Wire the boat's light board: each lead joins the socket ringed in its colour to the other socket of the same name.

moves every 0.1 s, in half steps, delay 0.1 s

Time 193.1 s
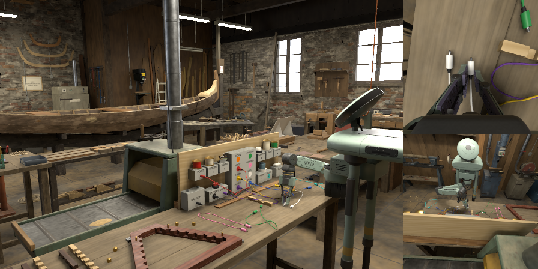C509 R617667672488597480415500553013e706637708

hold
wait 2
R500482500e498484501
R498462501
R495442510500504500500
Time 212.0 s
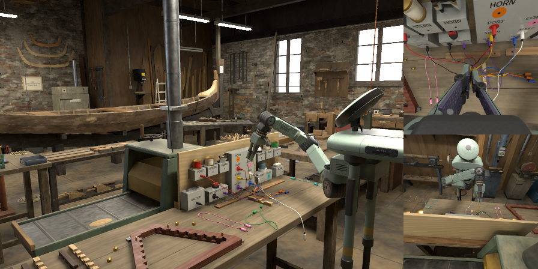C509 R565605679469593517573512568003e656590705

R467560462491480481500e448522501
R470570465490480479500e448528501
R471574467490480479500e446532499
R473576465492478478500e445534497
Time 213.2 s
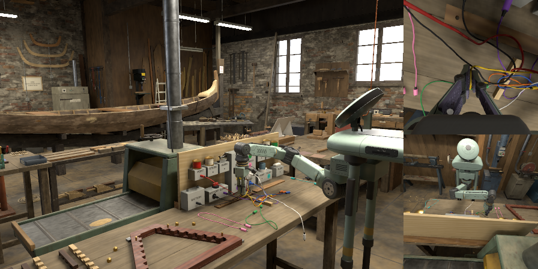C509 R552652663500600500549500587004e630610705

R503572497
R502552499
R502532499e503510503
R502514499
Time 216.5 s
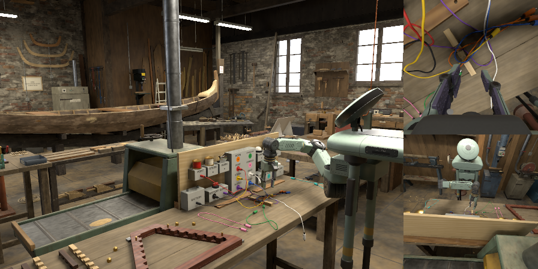C509 R595643680499599510600500510045e680598709

R580510598509570498500
R580510598509570498500e583490473
R578510596507570496500e573488471
R578514596509570495500e561490473
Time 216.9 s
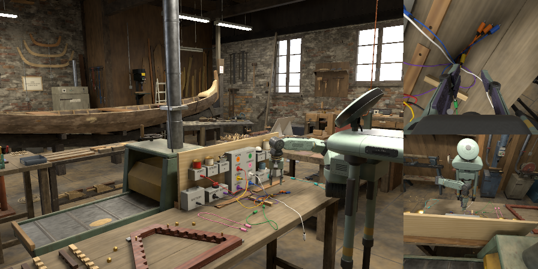C509 R612645700506599515592500460045e698597704

R578524596508568493500e551496477
R568534584506560495500
R555546566506548495500
R535546544505532496500
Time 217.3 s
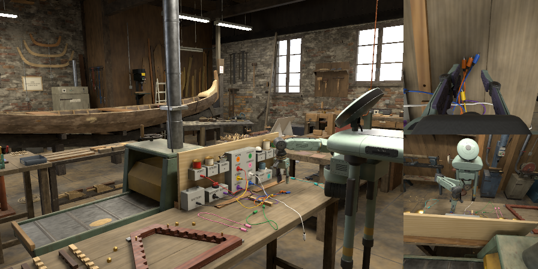C509 R627651719517598513563500423045e707598701

R516534521502514499500
R504520507502504499500
hold
hold
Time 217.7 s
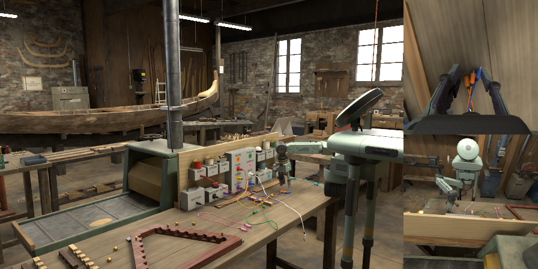C509 R631657723520597512555500416045e708600701

hold
hold
hold
R509504498498508501477
R520508493498516501500
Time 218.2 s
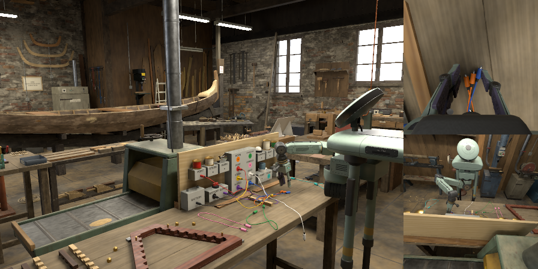C509 R631657723520597513555500416045e708600701

R533514490500526500500
R541520486500532500500e531496481
R534528487500528500500
R522530492500518500500
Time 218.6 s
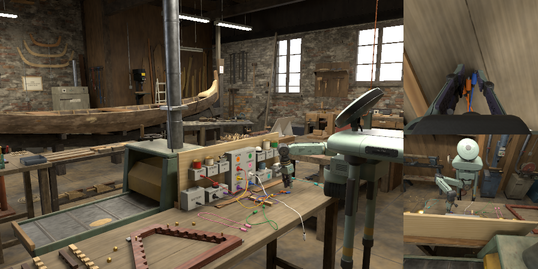C509 R637660721521597509540500408022e713601699

R507528496500508500500
R502522499
R492514497
R482506494
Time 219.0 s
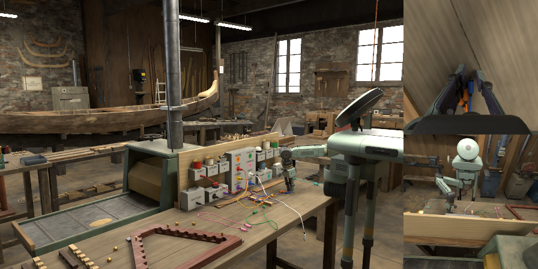C509 R640666720522597507532500405022e715602698

R475500493
R472500492
R471500491
R470500489
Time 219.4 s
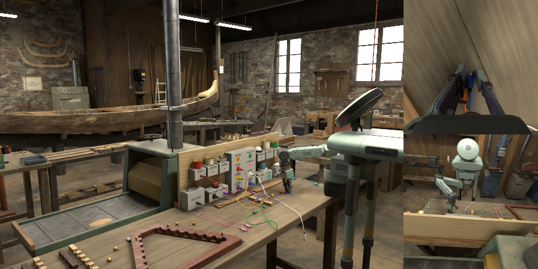C509 R635667719522597507532500405022e711603701

R472500490
R477500491
R482500494
R489500496
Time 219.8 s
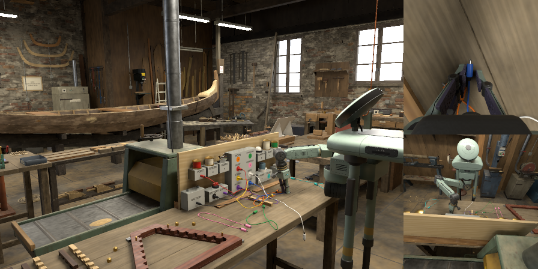C509 R629667717522597507532500405022e706602703

R493500498
hold
R500500500
hold
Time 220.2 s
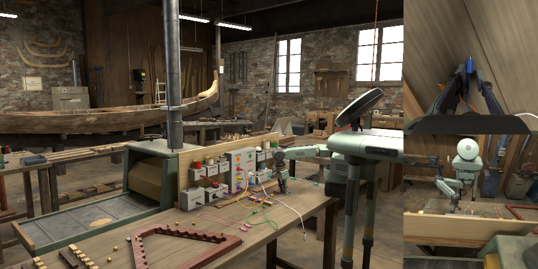C509 R628667716522597507532500405022e704602704

hold
hold
hold
R504502505500508500500
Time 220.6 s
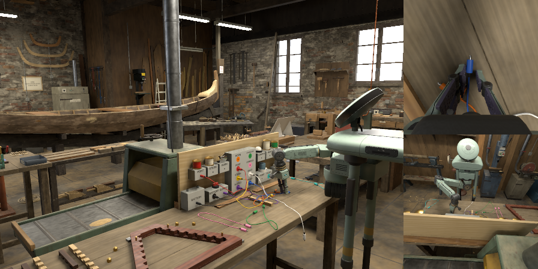C509 R628667716522597507532500405022e704602704

R507504508500514500500e503496497
R507504508e503496497
Re502498499
hold
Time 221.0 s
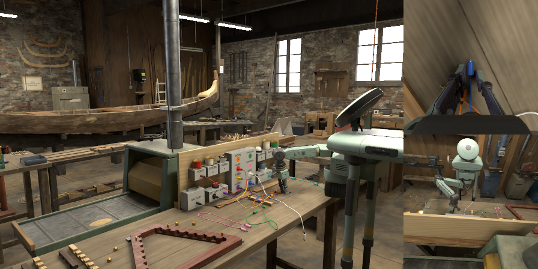C509 R629667717522597506526500404022e705602704

R500502500500500500486
hold
R500502500
hold
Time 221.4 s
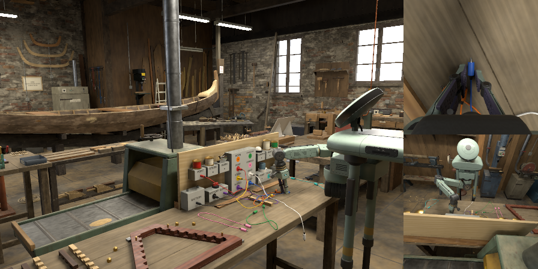C509 R629667718522597506526500403014e705602703

hold
hold
hold
hold
R500484500
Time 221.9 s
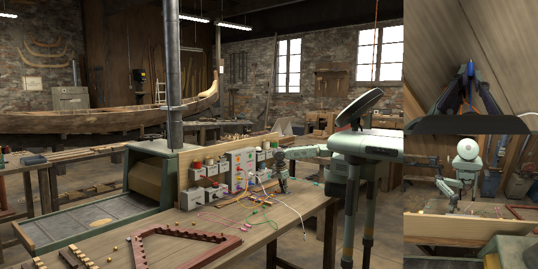C509 R629667718522597506526500403013e705602703

R498466501
R498460504500496500500
R498468510500490500500
R493480522500474500500
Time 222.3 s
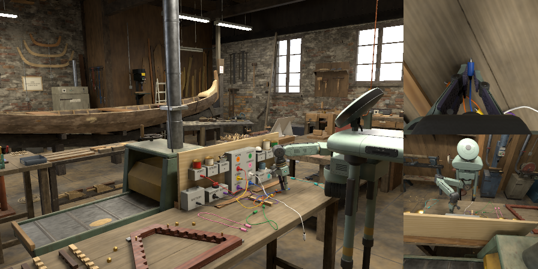C509 R628660718522597507530500404013e705599703

R489488533500458500500
R484494540500440500500e497510505
R484494546500428500500e500510503
R482492547502422499500
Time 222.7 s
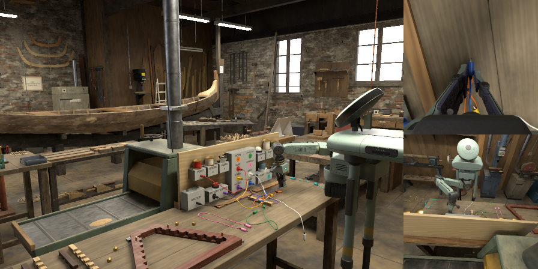C509 R626658725518597513559500420013e704601703

R484492546503424500500
R482494547501422502500e511522504
R484494546500420500500e514520501
R484494546502422499500e510522502
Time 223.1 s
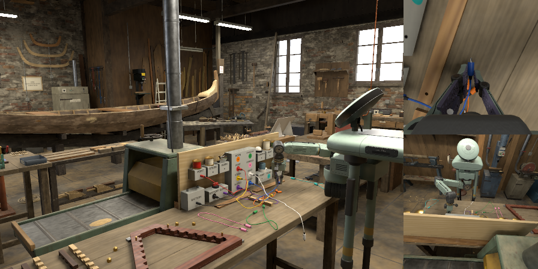C509 R622657735508597521593500463013e705605704

R484492546502422499500e508526503
R483492544501424502500e508526503
R483494544501420502500e507530505
R480500544501422502500e497528508
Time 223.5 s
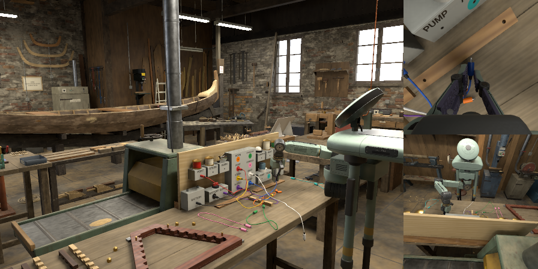C509 R619655744495597523598500519013e707610705

R476504542502426499500e491528511
R473510536502440499500e482524513
R474514531501456502500e479520513
R481514521501476502500
